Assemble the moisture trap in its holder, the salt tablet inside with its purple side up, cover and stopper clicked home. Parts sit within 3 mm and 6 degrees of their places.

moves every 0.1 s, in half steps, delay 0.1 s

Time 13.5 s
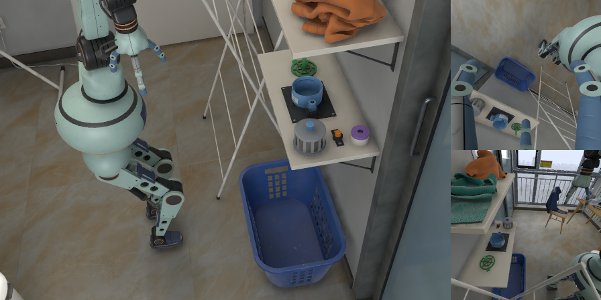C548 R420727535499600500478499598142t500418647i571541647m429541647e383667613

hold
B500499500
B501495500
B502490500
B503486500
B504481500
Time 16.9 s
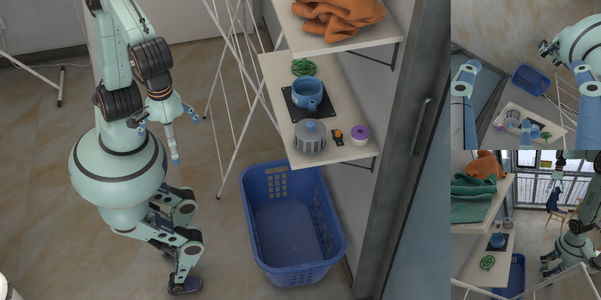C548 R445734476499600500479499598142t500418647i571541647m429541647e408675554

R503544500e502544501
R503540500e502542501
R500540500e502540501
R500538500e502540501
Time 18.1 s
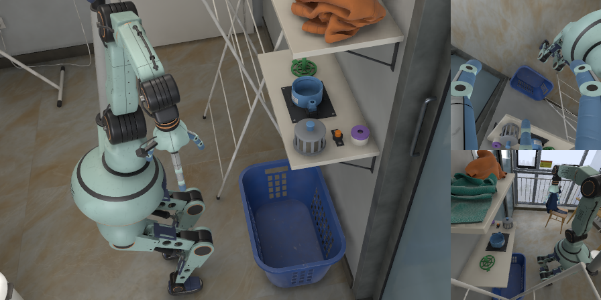C548 R445757476499600500479499598142t500418647i571541647m429541647e410698555

hold
hold
R513506516502506501500t500508500i493496500m507496500
R531512535503512503500t500512500i490494500m510494500
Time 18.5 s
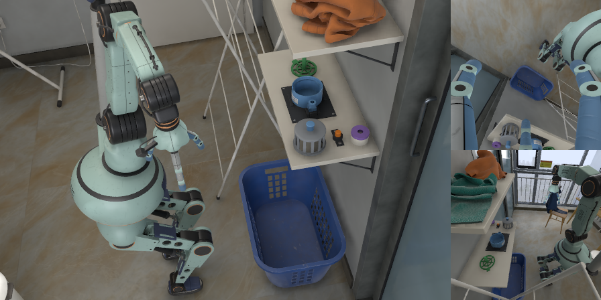C548 R446758477499600501481499598142t500420647i569540647m431540647e410698555

R549518557506518502500t500511500i490495500m510495500
R564524574507524503500t500508499i491495499m509495499
R575526588506530505500t500506500i491495500m509495500
R582530599506534505500t500505500i491494500m509494500
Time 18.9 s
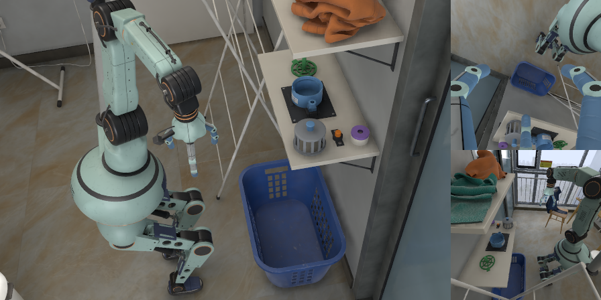C548 R459762492496600505498495600115t500433647i556533647m444533647e408697557

R583530608507534503500t500506500i490494500m510494500
R580530611506536502500t500507500i490494500m510494500
R578530611504536501500t500508500i490494500m510494500
R576532613504534498500t500508500i490494500m510494500
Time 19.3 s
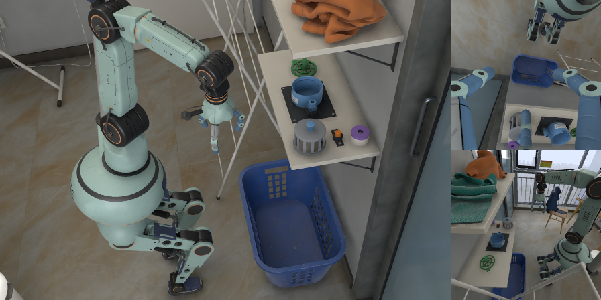C548 R477769516494599508524493597092t500441647i545526647m455526647e406697556

R575530614504534498500t500508500i491495500m509495500
R572528614504536498500t500508500i496498500m504498500
R574530616503536497500t500509500i496498500m504498500
R572528614503534497500i499500500m501500500
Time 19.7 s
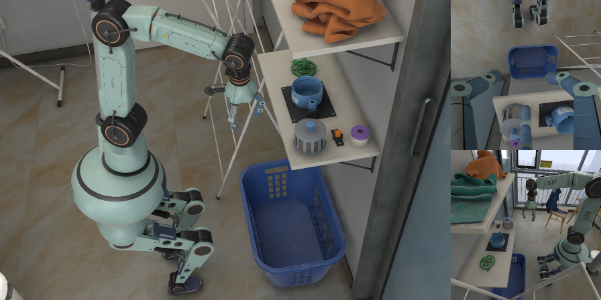C548 R493775540497599510548493588074t500451647i537521647m463521647e410697553

R571526616503534497500t500511498i483490495m517490495
R571526616503536497500t500504500i499499500m501499500
R573526617503536497500t500514497i484491495m516491495
R573524617503534497500t500500501i507504502m493504502
